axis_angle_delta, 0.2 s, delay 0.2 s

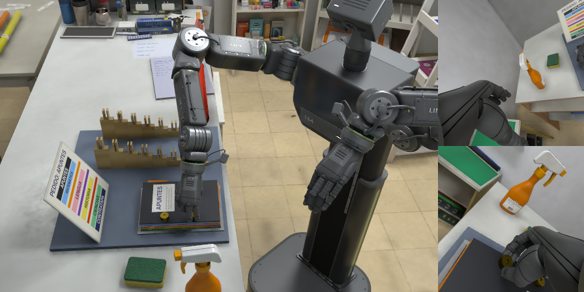R 558 -69 61, -1 0 -100, 77 64 -1, 12, tips 10 27 104, 21 52 105, 5 52 105, -8 34 48, -18 35 43. L 443 223 306, 0 0 -100, -100 0 0, 81, tips 13 10 103, 18 -89 104, 3 -90 105, -11 -90 102, -24 -88 86. Base. Camera 1039 564 990, -50 -56 -66, -75 66 1

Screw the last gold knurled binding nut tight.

right position: 0.1 -0.1 0.0; rotation: 0.02 -0.02 -1.00 16.9; gripper: 0.0; thumb: 0.9 2.7 -1.2; index: -0.3 -1.5 -0.6; middle: -0.1 -1.3 -0.7; ring: -0.1 0.1 -0.1; little: 0.0 0.0 0.0
left position: 0.0 -0.1 0.0
base: 0.0 0.0 0.0
